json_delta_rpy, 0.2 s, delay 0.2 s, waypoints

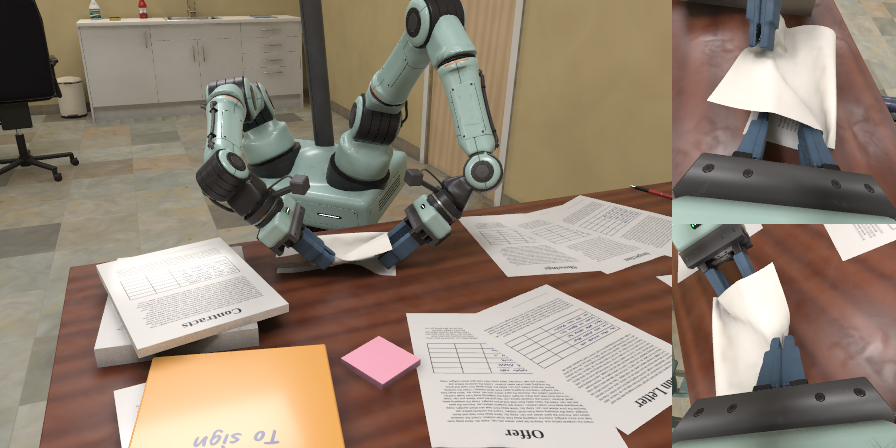R 370 263 38, -38 61 -69, 92 36 -18, 5. L 274 339 19, 36 -65 -67, -87 -49 0, 40. Camera 1157 664 472, -83 -40 -39, -43 90 0

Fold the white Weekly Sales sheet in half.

{"right": {"position": {"x": 0.8, "y": 0.1, "z": -0.7}, "rotation": {"roll": -0.5, "pitch": 0.2, "yaw": 0.2}, "grip": 0.00}, "left": {"position": {"x": -0.5, "y": 0.3, "z": -2.0}, "rotation": {"roll": 0.2, "pitch": 0.1, "yaw": 0.0}}}
